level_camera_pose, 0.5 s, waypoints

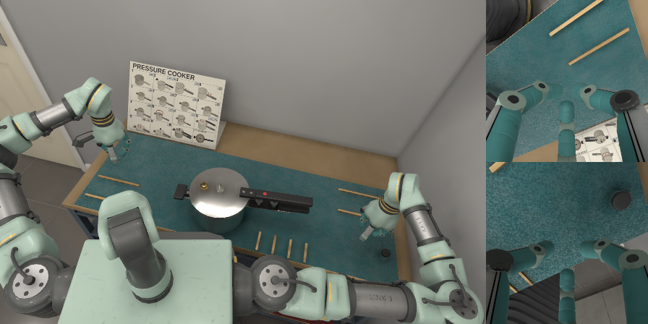R 458 835 442, 0 100 0, 27 0 -96, 32, tips 0 -24 147, 21 12 146, -21 12 147. L -355 749 638, 0 100 0, -96 0 27, 13, tips 0 15 147, 12 -7 146, -13 -8 147. Base. Camera 976, 5 76 64, 100 -7 0
R614709360500600500527500404032t500500500i500500500m500500500 L411687409500600500404500527013t500500500i500500500m500500500 B500500500

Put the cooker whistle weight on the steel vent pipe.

R638722354501600501543500410032
